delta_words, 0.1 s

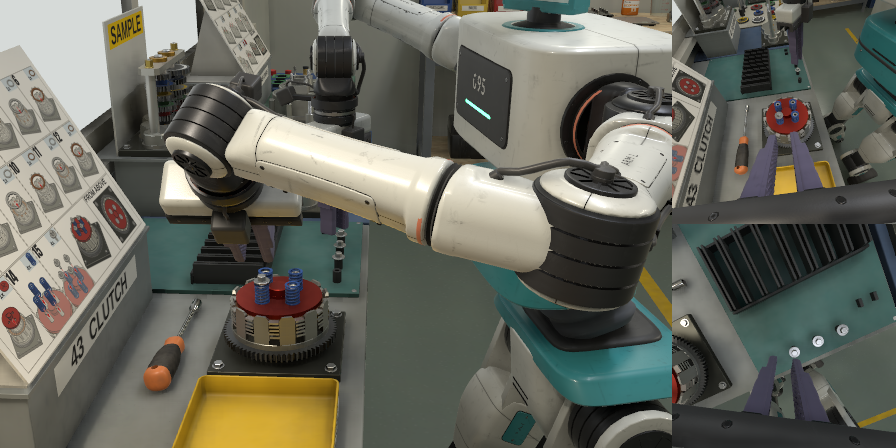R -2 461 1158, 0 100 -1, 60 1 80, 22. L -92 352 808, 4 71 70, 100 0 -5, 20. Base. Camera 549, 0 37 93, 100 0 0

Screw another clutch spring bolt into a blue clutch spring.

R right 5 down 15 away 15 ccw 27 L down 1
